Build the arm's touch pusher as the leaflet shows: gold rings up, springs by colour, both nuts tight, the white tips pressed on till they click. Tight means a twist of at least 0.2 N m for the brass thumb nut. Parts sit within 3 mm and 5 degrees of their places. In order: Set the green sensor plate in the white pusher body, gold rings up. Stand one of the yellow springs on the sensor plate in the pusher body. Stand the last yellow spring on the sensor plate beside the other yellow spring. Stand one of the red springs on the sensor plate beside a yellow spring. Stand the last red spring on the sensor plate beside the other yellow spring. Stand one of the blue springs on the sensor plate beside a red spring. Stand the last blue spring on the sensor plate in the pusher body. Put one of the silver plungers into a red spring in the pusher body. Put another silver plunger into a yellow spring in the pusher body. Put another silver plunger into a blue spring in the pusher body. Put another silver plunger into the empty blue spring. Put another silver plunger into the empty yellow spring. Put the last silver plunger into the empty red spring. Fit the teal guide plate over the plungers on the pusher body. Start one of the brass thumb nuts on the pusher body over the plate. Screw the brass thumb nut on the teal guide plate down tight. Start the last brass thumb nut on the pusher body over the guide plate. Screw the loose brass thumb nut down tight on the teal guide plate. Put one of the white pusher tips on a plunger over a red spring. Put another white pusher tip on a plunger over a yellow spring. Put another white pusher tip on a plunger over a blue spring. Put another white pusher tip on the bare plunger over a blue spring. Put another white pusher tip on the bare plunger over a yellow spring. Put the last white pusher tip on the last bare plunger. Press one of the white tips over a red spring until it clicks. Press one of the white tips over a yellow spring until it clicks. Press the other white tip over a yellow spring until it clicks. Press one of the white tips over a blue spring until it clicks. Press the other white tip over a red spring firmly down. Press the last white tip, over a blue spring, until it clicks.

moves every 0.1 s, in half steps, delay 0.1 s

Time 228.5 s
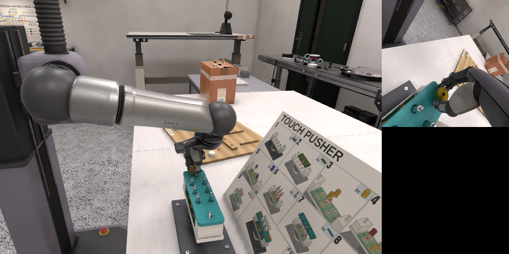C523 R502587387500600499483501599020t511524604i520555606m505557605r492534550e437531342

R501500502502622499500i499491497m500490496r500501498e406626467
R501500502502622499500
R500498500500624500500
R499498498500624500500
R499498498499624498500r500501499
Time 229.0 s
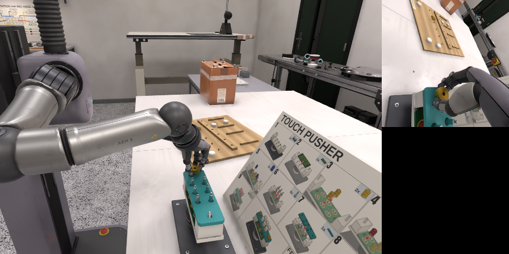C523 R502587387499600500570500572020t512524604i520555605m505557605r492535548e421552337

R499498498499624498500
R499498498499624498500
R499498498499624498500
R499498498499622498500
R497498499497622499500
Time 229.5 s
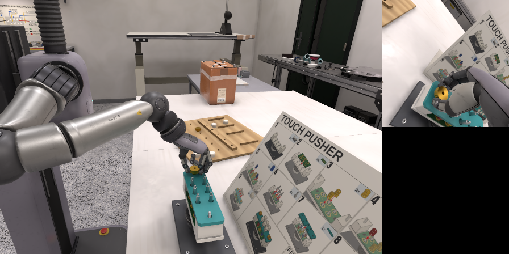C523 R502587387499600501599501484020t514524604i521556605m505556605r492536547e427544338

R499498496497624499500
R499498496498624501500
R497496499498624501500
R497496499496620501500t499515496m500494498
R497496499496604501500
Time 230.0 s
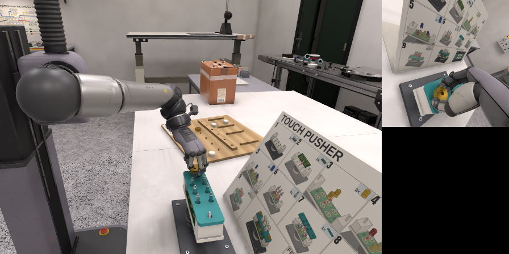C523 R502587387500600502545502411020t514522604i521555605m505554604r492536547e449522351

R496496499496582501500
R496496499498550501500
R496496499498524501500
hold
hold
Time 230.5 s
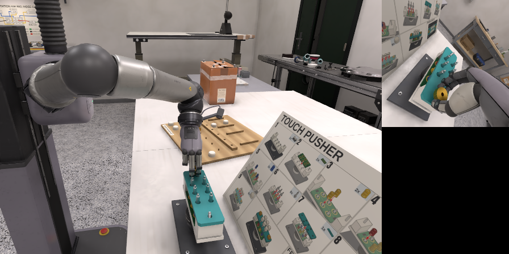C523 R502587387501600501499501400020t512522604i520554605m505554604r492536547e456519357

hold
Rt501508498i499497499m500497499
Rt501500500i500500501m500499500
Rt500499500i500502500m500502500
Rt500498500i500503500m500503500
Rt499497500i500504500m500505500
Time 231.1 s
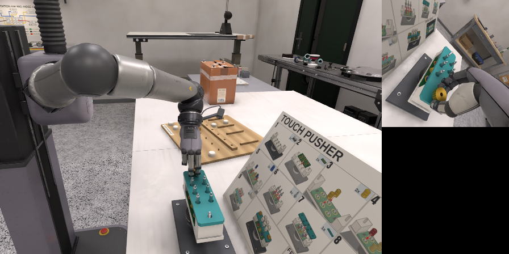C523 R502587387500600500498500400025t513519605i520556605m505556605r492536547e456518357

Rt499497500i500505500m500505500r500499502
Ri500504500r500499504
Rt500500499r500498505
Rt500501500m500501501r500499505
Ri499501500r500499504
